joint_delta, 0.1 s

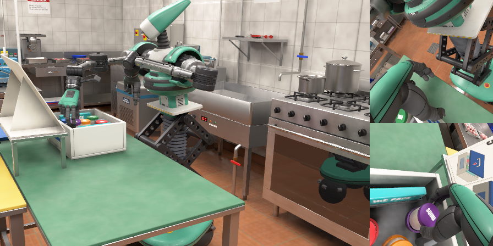R joints 96 -5 -91 51 88 -59 4, 578 165 133, -8 -9 -99, 60 79 -12, 45, tips 15 15 124, 24 75 126, 6 75 126, -10 43 56, -22 42 51. L joints 83 76 -66 131 127 -83 -63, 290 169 202, 0 0 -100, 49 87 0, 70, tips 15 -4 125, 24 -89 126, 6 -89 126, -10 -40 66, -21 -39 59. Torso joints 235. Base. Camera 1091 1772 548, -54 -81 -24, -83 55 3

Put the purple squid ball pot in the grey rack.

R491538494561477540530485t501519497i499492499m500490498r500500500l500500500 L500499500499500500499501t500500500i500500500m500501500r500500500l500500500 B500500500
